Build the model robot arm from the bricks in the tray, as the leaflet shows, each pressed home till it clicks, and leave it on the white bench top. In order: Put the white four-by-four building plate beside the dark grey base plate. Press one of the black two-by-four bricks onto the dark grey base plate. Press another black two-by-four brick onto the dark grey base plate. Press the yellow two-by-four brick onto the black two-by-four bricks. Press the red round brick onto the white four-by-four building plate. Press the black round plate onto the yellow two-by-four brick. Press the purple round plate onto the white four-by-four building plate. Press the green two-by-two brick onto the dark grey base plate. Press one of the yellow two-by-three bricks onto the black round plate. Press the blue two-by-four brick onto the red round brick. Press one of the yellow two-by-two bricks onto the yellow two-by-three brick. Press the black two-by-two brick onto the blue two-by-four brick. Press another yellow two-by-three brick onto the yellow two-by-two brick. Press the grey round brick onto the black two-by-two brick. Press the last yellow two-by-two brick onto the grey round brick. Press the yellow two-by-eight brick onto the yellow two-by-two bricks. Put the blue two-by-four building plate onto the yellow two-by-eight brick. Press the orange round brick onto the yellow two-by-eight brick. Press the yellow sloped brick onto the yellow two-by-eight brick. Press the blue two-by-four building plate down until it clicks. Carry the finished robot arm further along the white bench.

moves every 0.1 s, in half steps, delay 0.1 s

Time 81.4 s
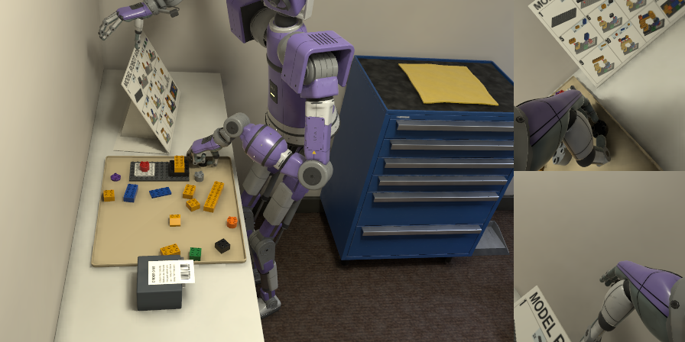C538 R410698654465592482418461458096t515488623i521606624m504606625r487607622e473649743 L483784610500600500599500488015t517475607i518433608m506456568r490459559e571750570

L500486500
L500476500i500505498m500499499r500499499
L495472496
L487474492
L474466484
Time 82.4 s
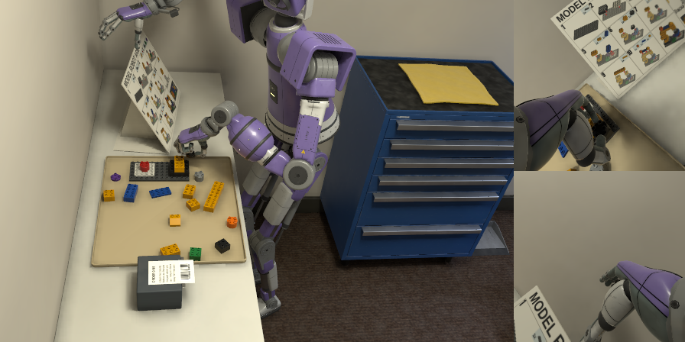C538 R410698654465592482418461458096t515488623i521606624m504606625r487607622e473649743 L472769602500600500599500487015t517474607i517433608m506455565r490457557e557749565

L476506482500502500500
L485510488
L494512495
hold
L500502500
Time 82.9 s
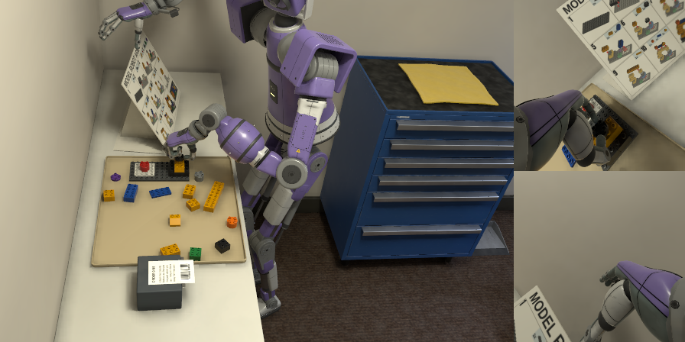C538 R410698654465592482418461458096t515488623i521606624m504606625r487607622e473649743 L465770597500600500599500486015t517474607i517433608m506455565r490457557e552747564

hold
L500502500
hold
hold
L499502498507498503500
L501506497511498505500
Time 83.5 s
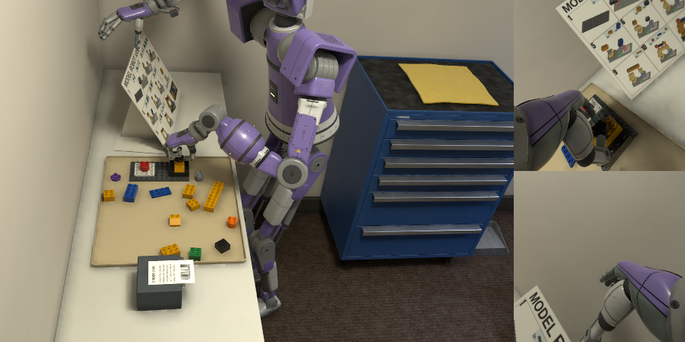C538 R410698654465592482418461458096t515488623i521606624m504606625r487607622e473649743 L465770597500600500599500486015t517474607i517433608m506455565r490457557e553747564

L501508497508500504500
L499508498
L500506500
L500506500
hold
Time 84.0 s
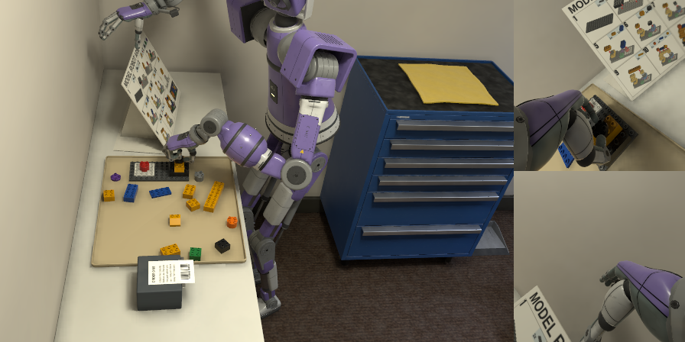C538 R411698654465592482418461458096t515488623i521606624m504606625r487607622e473649743 L465771597497600505599503487015t517474606i517433608m506455565r490457557e556747564

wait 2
L498506501499498498500t500494498i502510496r500500501
Lt501487495i503515492m500500501
L498512501502498499500t501482493i504519490m500500499
L500518500r500500499
L500520500m500500498
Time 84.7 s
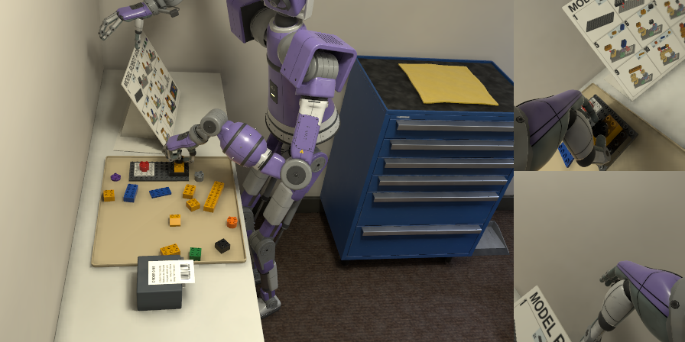C538 R411698654465592482418461458096t515488623i521606624m504606625r487607622e473649743 L464772597497600506599503488015t517474607i518433607m506455565r490457558e555748564

L501522502499500498500r500499498
L501522502t501481492
hold
L502514503
L502506503
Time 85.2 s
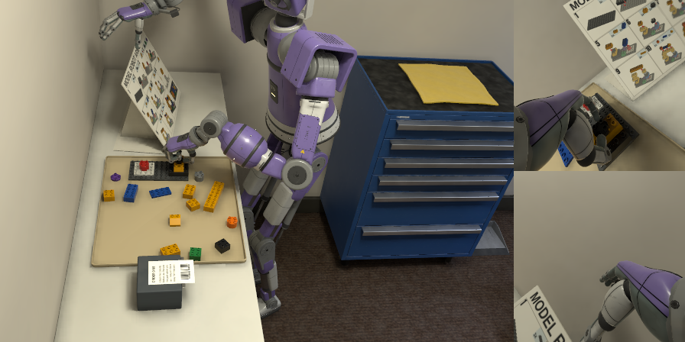C538 R411698654465592482418461458096t515488623i521606624m504606625r487607622e473649743 L464773596497600506599504489015t518474606i522433607m506455563r490456556e556748564

L502504503
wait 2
L501506502
hold
Lt501486494i499516492
Lt500495498i499505498
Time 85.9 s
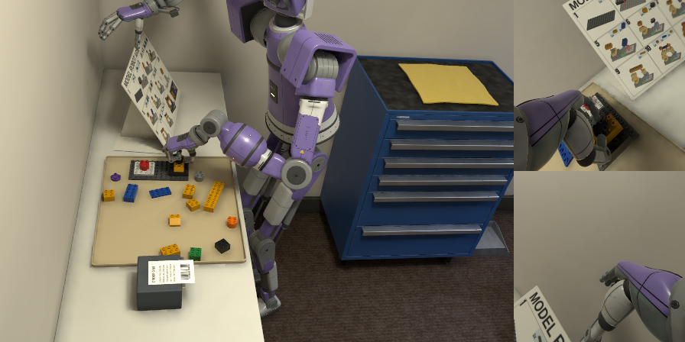C538 R411698654465592482418461458096t515488623i521606624m504606625r487607622e473649743 L464772597497600506599503489015t518474606i522433608m506455563r490456556e556748564

Lt500501500i501500500
L500504500t500502500i501499500
Lt500503500i501498500
Lt500503500i500497500
L501502502t500503500i500497500
hold
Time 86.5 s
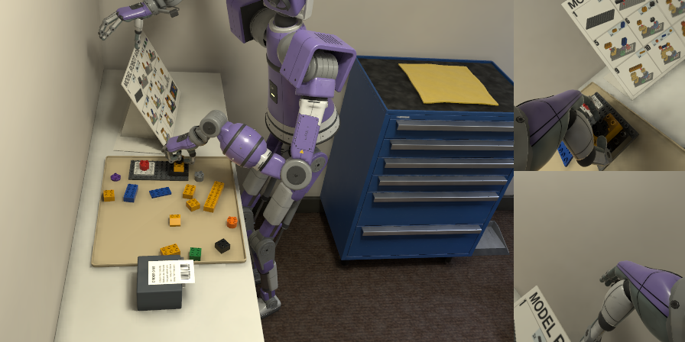C538 R410698654465592482418461458096t515488623i521606624m504606625r487607622e473649743 L464773597498600506599503489019t518477606i522431608m506455563r490456556e556748564

Lt499501500i497498500m500501505r500502504
Lt499500500m500500506r500503506
L500498500i497499500m500500506r500503507
L500494500i497500500m500500506r500501505
L497488499m500501505r500500504
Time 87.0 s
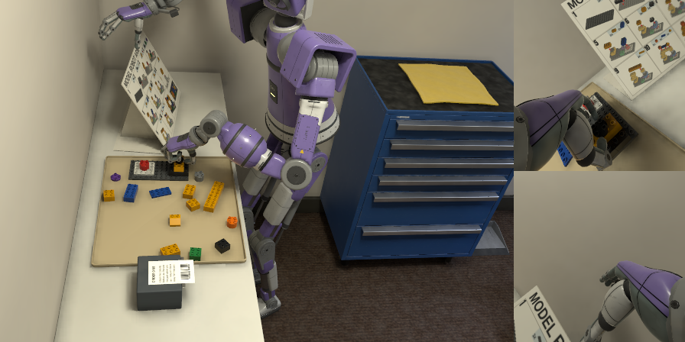C538 R410698654465592482418461458096t515488623i521606624m504606625r487607622e473649743 L464773597498600506599503488022t517479606i519428607m506456569r490459561e556748564

L488478496500504500500
L473472492497508499500
L445482484497514499500m500500501
L420496479497518499500
L411504476497520499500r500500501
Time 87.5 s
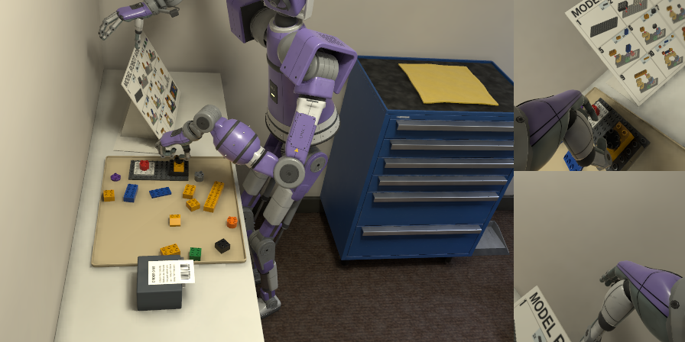C538 R411698654465592482418461458096t515488623i521606624m504606625r487607622e473649743 L458768595498600504598503482021t517479606i517428607m506457574r490459565e548745562

L410506474497522499500
L412508473498522501500
L410508474497522502500
L410508474496522501500
L413510475497522499500
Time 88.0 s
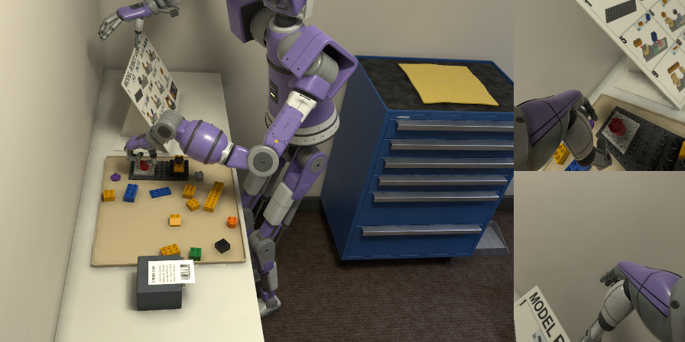C538 R410698654465592482418461458096t515488623i521606624m504606625r487607622e473649743 L433769588500600502593501462021t517479606i517428607m506457574r490459566e526736562

L432512481498516501500
L452514487498510501500
L473516492498506501500
L487514495498504501500
L493510497
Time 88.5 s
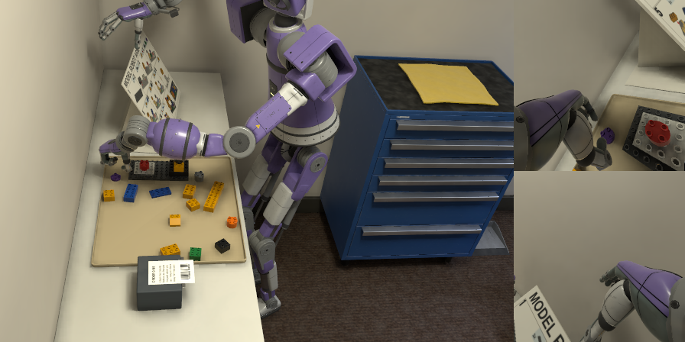C538 R410698654465592482418461458096t515488623i521606624m504606625r487607622e473649743 L417773583501600501587500450021t517479606i517428607m506457574r490459566e510726567

L497504499
hold
hold
hold
L502530499i500499500
L502556499
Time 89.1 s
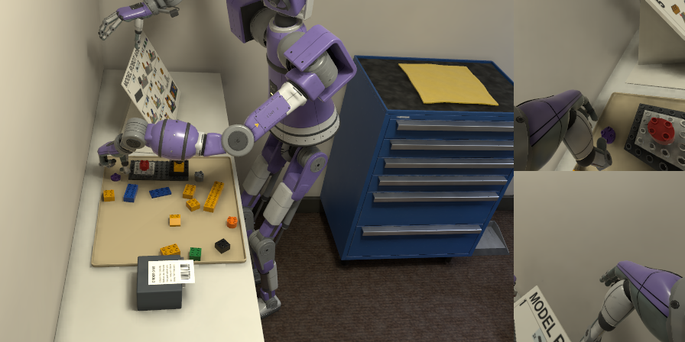C538 R410698654465592482418461458096t515488623i521606624m504606625r487607622e473649743 L416774582500600500586500449021t517479606i517428607m506457574r490459566e509725568

L502548499
L502526499
L501514502
hold
hold
